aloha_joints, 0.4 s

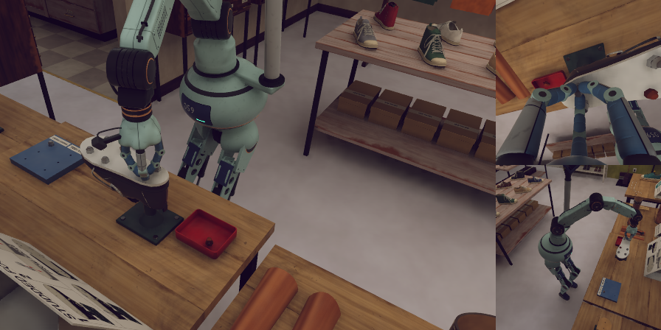R joints -30 41 70 -4 63 162, 524 302 978, 0 0 -100, -65 -76 0, 8, tips 0 -12 147, 11 2 146, -10 9 147. Torso joints 283. Base. Camera 945 901 1561, -64 -47 -61, -63 77 6
[-0.519, 0.712, 1.225, -0.071, 1.091, 2.822, 0.06, 0.000, -0.012, 0.147, 0.011, 0.002, 0.146, -0.010, 0.009, 0.147, 0.283, 0.000, 0.000, 0.000]

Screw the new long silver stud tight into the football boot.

[-0.521, 0.706, 1.224, -0.073, 1.099, 2.743, 0.06, 0.000, -0.014, 0.147, 0.012, 0.003, 0.146, -0.011, 0.010, 0.146, 0.283, 0.000, 0.000, 0.000]
